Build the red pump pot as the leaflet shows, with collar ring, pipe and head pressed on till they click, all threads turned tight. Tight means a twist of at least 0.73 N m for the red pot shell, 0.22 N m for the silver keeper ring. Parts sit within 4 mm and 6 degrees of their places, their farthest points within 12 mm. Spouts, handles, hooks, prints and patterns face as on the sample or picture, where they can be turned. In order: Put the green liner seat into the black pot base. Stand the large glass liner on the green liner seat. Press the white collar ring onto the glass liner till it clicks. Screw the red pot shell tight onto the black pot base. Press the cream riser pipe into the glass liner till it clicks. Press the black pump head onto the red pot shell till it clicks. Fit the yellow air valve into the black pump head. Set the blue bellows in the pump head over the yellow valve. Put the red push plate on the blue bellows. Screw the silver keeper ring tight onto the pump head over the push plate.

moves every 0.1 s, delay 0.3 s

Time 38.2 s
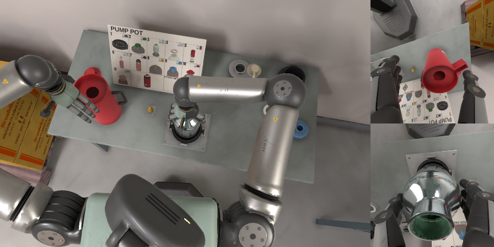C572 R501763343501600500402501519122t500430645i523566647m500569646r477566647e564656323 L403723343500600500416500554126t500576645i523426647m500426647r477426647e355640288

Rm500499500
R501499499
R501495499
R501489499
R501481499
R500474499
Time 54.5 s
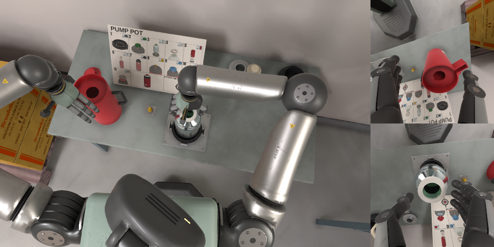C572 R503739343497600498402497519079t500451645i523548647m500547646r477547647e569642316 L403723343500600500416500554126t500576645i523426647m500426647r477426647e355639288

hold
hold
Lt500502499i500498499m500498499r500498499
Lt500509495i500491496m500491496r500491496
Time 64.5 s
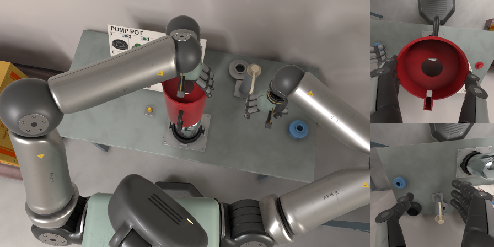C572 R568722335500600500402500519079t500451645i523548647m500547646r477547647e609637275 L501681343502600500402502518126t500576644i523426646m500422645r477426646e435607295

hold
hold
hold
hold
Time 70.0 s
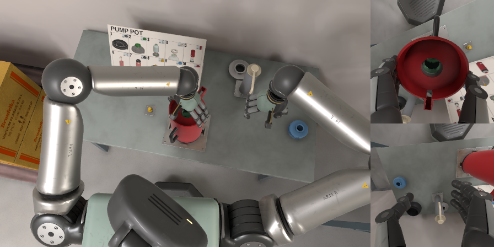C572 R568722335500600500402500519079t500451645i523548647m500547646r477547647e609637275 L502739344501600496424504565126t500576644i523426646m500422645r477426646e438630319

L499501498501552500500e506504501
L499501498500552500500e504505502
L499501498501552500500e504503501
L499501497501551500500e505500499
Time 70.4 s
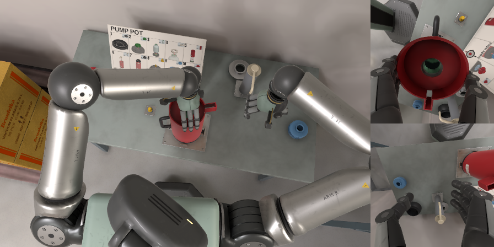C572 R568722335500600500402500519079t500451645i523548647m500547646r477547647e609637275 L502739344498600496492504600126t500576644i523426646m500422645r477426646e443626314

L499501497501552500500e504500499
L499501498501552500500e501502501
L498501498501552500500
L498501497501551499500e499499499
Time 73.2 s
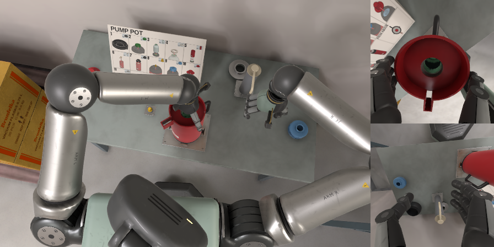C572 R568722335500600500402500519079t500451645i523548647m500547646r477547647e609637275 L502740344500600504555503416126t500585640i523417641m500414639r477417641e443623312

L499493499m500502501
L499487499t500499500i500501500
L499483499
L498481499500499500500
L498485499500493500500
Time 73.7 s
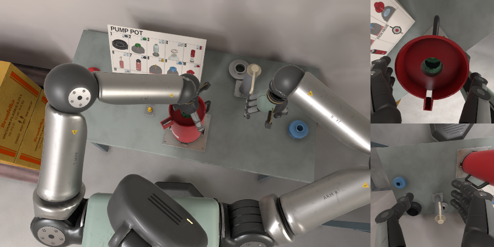C572 R568722335500600500402500519079t500451645i523548647m500547646r477547647e609637275 L502739344500600504555503416126t500588637i523413639m500413639r477414639e443622311

L499491500499486500500
L499497500499474500500
L499499499499463500500
L499500499499455500500
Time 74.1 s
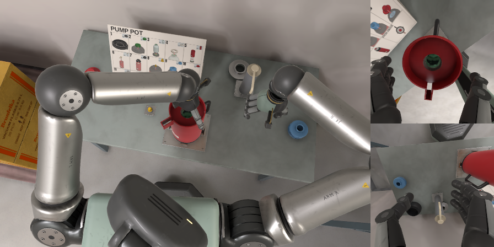C572 R568722335500600500402500519079t500451645i523548647m500547646r477547647e609637275 L502732344500600504558503419126t500587638i523414639m500414639r477414639e441619309

L499499499500450500500
L499499499500449500500
L499500499499448500500
L499500499499447500500
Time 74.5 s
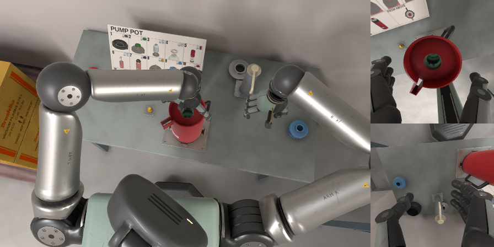C572 R568722335500600500402500519079t500451645i523548647m500547646r477547647e609637275 L502731344498600502591503459126t500587637i523414639m500414639r477414639e440622313

L498500500500448500500e497513510
L499499500500448500500
L499499499499448499500
L499499499499447499500
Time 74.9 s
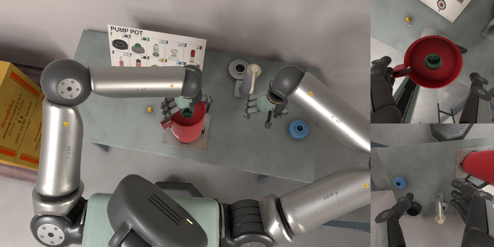C572 R568722335500600500402500519079t500451645i523548647m500547646r477547647e609637275 L502731344497600500597503525126t500587637i523414639m500414639r477414639e438629318

L498499499500447500500
L498500499500448500500e495512508
L499500499500448499500e495506504
L499499498499448499500e496503502
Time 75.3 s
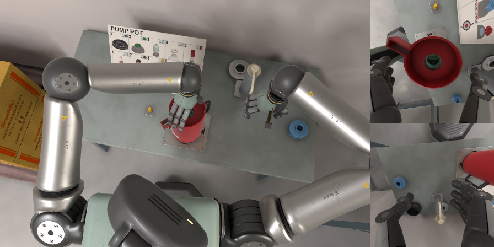C572 R568722335500600500402500519079t500451645i523548647m500547646r477547647e609637275 L502731344498600497550503586126t500587637i523414639m500414639r477414639e435635323

L498499498499448500500e496505503
L498499499500448500500e497503502
L499499499500448500500e497504502
L499499499500447499500e498500500
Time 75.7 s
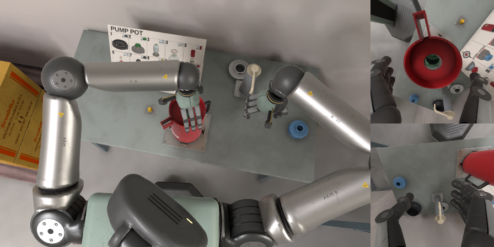C572 R568722335500600500402500519079t500451645i523548647m500547646r477547647e609637275 L502731344501600497464503593126t500587637i523414639m500414639r477414639e432638325

L499500499500448499500
L498499499500448500500e500501501
L498500498499448500500e501499500
L499499499500448500500e502497498
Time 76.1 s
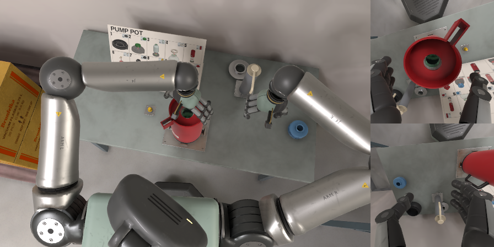C572 R568722335500600500402500519079t500451645i523548647m500547646r477547647e609638275 L501731344502600498409503541126t500587637i523414639m500414639r477414639e430639325

L499500499500449499500e502500499
L499499499500452499500
L499500499499458500500
L499504499499468500500e503508504
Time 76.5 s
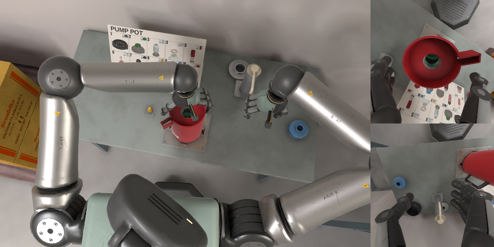C572 R568722335500600500402500519079t500451645i523548647m500547646r477547647e609637275 L501731344502600500404502474126t500587637i523414639m500414639r477414639e430639325

L499509499500480500500
L499513498500491500500
L499515498
L499513499
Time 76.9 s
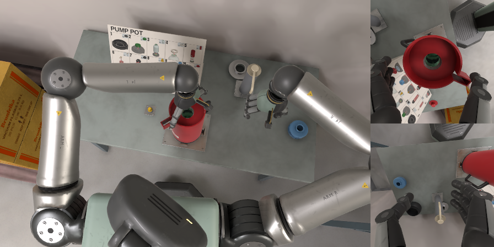C572 R568722335500600500402500519079t500451645i523548647m500547646r477547647e609638275 L501732344501600502445502416126t500587637i523414639m500414639r477414639e430641327

L499509499
hold
hold
hold
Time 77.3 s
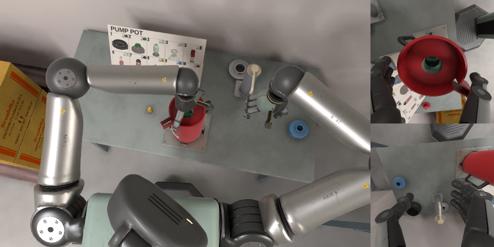C572 R568722335500600500402500519079t500451645i523548647m500547646r477547647e609638275 L501738344501600502452502412126t500587637i523414639m500414639r477414639e431645328

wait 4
Lt500498502i500501502m500503502r500504503
Lt500495504i500505504m500506504r500508505
Lt500491506i500508506m500509506r500511507
Lt500489506i500511506m500511506r500512505
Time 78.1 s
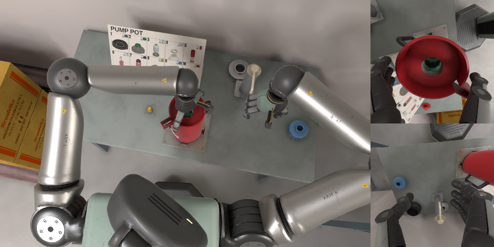C572 R568722335500600500402500519079t500451645i523548647m500547646r477547647e609638275 L501739344501600502452502412126t500587637i523414639m500414639r477414639e431646329

Lt500488504i500512504m500512504r500512503
Lt500490502i500512502m500500499r500511501
Lt500497501i500501501m500502501r500504502
Lt500484506i500507503m500510504r500511504
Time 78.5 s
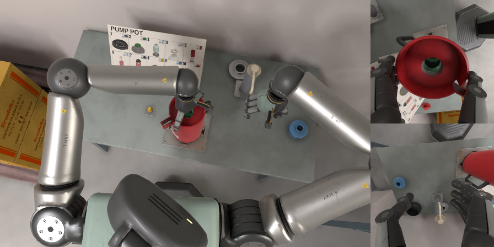C572 R568722335500600500402500519079t500451645i523548647m500547646r477547647e609638275 L501739344501600502452502412126t500581642i523421644m500421644r477424645e431646329

Lt500469509i500515506m500520507r500519506
L499499499t500463508i500519506m500521507r500523506
L499500499500503500500t500461508i500523505m500524507r500524505
L499500499501509500500t500458508i500523505m500525508r500526504
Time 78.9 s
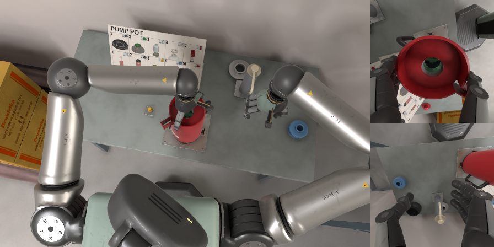C572 R568722335500600500402500519079t500451645i523548647m500547646r477547647e609637275 L501739344501600502452502412126t500578643i523425646m500423644r477427646e431646329

L499500500501521500500
L499500500501533500500i500521505
L499500499501543500500e502490495
L499500499501550500500
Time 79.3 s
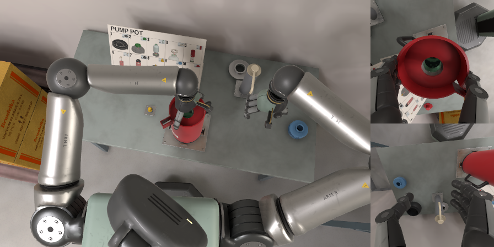C572 R568722335500600500402500519079t500451645i523548647m500547646r477547647e609638275 L501739344501600502447502415126t500577644i523427646m500424645r477429646e431645328

L499501499501553500500
L499501500501553500500e505488493
L499501499502553500500
L499501499502553500500
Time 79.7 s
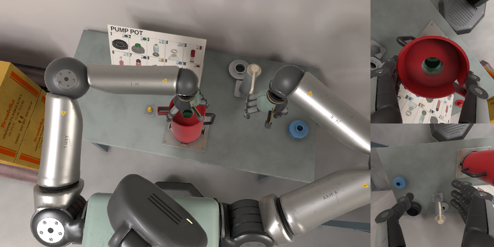C572 R568722335500600500402500519079t500451645i523548647m500547646r477547647e609638275 L502739344502600500412502452126t500577643i523428646m500424645r477429646e432641326

L499501499501552500500e509488492
L499501499501552500500
L499501499501553500500
L499501499501553500500e513488489
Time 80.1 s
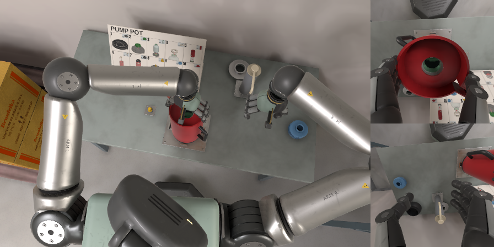C572 R568722335500600500402500519079t500451645i523548647m500547646r477547647e609638275 L502739344502600499408502539126t500577644i523428646m500424645r477429646e434636323

L499501499502553501500
L499501498502553500500
L499501498501553500500
L499501498502552500500e510495493
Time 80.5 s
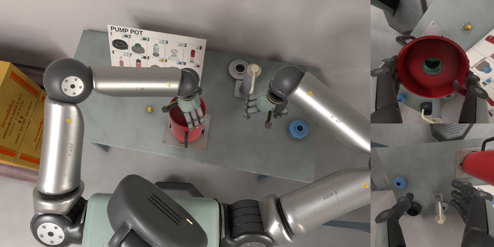C572 R568722335500600500402500519079t500451645i523548647m500547646r477547647e609637275 L502739344501600498455502589126t500577644i523427646m500424645r477429646e438630319

L499501498502552500500e505500498
L499501498502553500500e504500499
L499501498502554499500e502500499
L499501498502553499500e499502501
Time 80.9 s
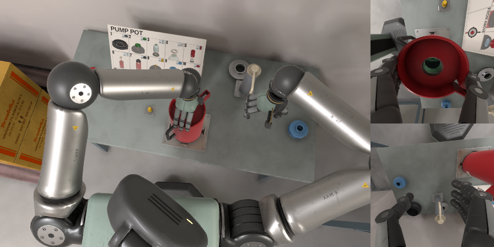C572 R568722335500600500402500519079t500451645i523548647m500547646r477547647e609637275 L502739344499600498541503591126t500577644i523427646m500423645r477429646e443626315

L499501498501553499500e500501500
L499501498501553499500e499500501
L498501498501553499500e496502504
L498501498501554499500
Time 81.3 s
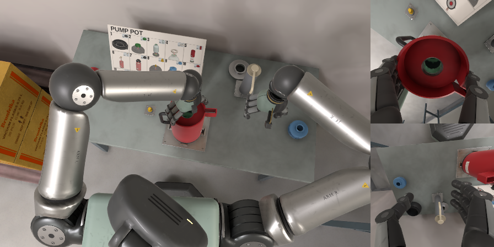C572 R568722335500600500402500519079t500451645i523548647m500547646r477547647e609638275 L502739344497600499594503534126t500577644i523427646m500423645r477429646e444626314

L498501498500552499500i500520505m500524507r500527504e497501502
L498501498500550499500
L498501499500542499500e496503504
L498501498500531500500
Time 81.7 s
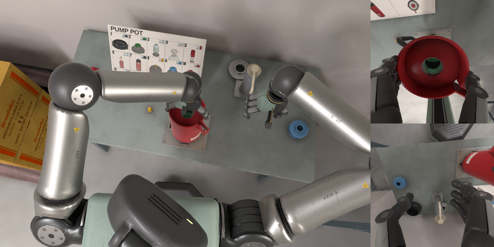C572 R568722335500600500402500519079t500451645i523548647m500547646r477547647e609637275 L502740344498600502590503456126t500577644i523427646m500424645r477429646e444625313

L498501498500522500500
L499501498500517500500
L499501498500514500500
L499501498500513500500
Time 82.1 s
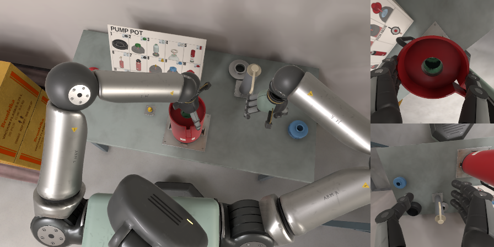C572 R568722335500600500402500519079t500451645i523548647m500547646r477547647e609637275 L502740344499600502548502412126t500577644i523427646m500423645r477429646e443624313

L499501498500510500500
L499501498500506500500
hold
hold
